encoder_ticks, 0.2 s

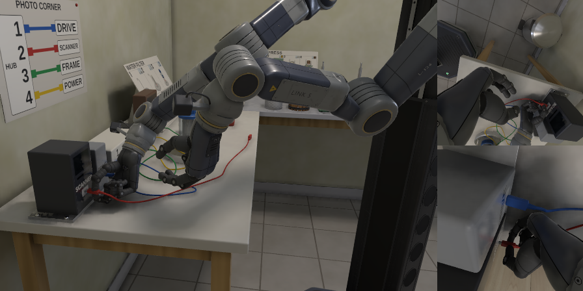R joints -8 60 116 48 -26 -53 71, 657 -284 46, 90 41 -16, -15 -6 -99, 0, tips 17 36 106, 20 54 109, 7 45 63, -10 43 56, -22 42 51. L joints -49 40 43 72 -2 -85 120, 556 -91 173, 35 -85 -39, 11 -38 92, 23, tips 15 -28 124, 24 -66 126, 6 -66 125, -10 -40 66, -22 -39 60. Torso joints 667. Base. Camera 797 488 433, -50 -80 -33, -85 52 2
1954,2734,3368,2590,1749,1439,2857,0,17,36,106,20,54,109,7,45,63,-10,43,56,-22,42,51,1494,2507,2539,2863,2027,1078,3408,23,15,-28,124,24,-66,126,6,-66,125,-10,-40,66,-22,-39,60,667,0,0,2048

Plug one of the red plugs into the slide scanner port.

1966,2734,3361,2572,1742,1447,2867,0,19,45,102,20,44,103,7,45,63,-10,43,56,-22,42,51,1495,2508,2539,2860,2026,1079,3408,24,15,-28,124,24,-66,126,7,-67,126,-10,-40,66,-22,-39,60,667,0,0,2048
